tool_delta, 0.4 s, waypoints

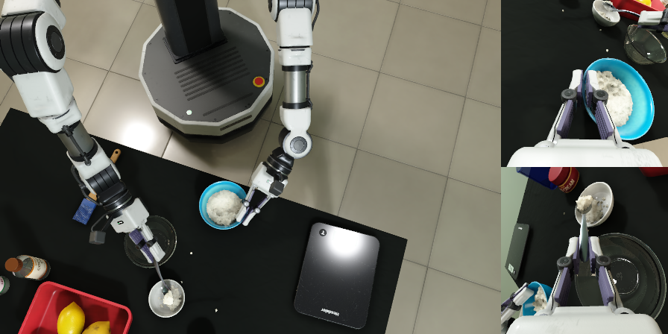R -233 1032 121, 47 53 -71, -79 60 -7, 12. L -29 1055 211, -55 41 -73, -83 -33 44, 5. Camera 1867, -1 95 30, 100 1 0

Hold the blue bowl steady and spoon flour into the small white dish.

R498488504500505552488 L500500500500500501495
